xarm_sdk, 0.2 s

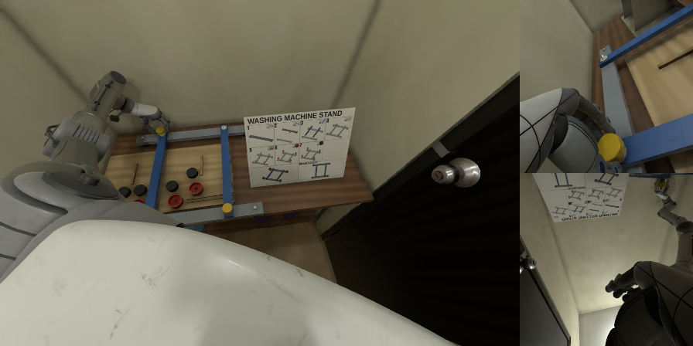R 81 -290 192, 45 -35 82, 52 85 9, 104, tips 9 -10 133, 25 112 135, 7 113 135, -11 113 131. L 525 710 81, -1 1 -100, -70 71 1, 32, tips 14 -25 134, 26 -74 136, 7 -73 135, -11 -47 60. Base. Camera 116 28 719, 49 20 -85, 38 -93 0
right.set_servo_cartesian([81.3, -290.1, 192.1, 6.0, 34.2, -27.8])
right.set_gripper_position(850)
right.move_thumb(8.7, -10.1, 133.0)
right.move_index(24.9, 112.4, 134.9)
right.move_middle(6.5, 112.8, 135.3)
right.move_ring(-11.4, 113.2, 131.3)
left.set_servo_cartesian([524.9, 709.7, 81.2, 179.1, 0.0, -135.2])
left.set_gripper_position(265)
left.move_thumb(14.4, -25.1, 133.9)
left.move_index(26.2, -74.0, 135.8)
left.move_middle(6.6, -73.4, 135.1)
left.move_ring(-10.6, -46.8, 60.2)
base.move(0.0, 0.0, 0.0)

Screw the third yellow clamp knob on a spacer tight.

right.set_servo_cartesian([80.2, -289.8, 192.3, 6.1, 34.1, -27.7])
right.move_thumb(8.8, -9.9, 133.1)
right.move_index(24.9, 112.2, 134.9)
right.move_middle(6.5, 112.7, 135.4)
right.move_ring(-11.4, 113.0, 131.4)
left.set_servo_cartesian([523.5, 709.8, 81.2, 179.4, 0.4, -114.8])
left.set_gripper_position(323)
left.move_thumb(13.4, -21.5, 134.0)
left.move_index(26.2, -78.5, 135.8)
left.move_middle(6.6, -77.1, 135.2)
left.move_ring(-10.6, -46.1, 60.5)
base.move(0.0, -0.1, 0.0)
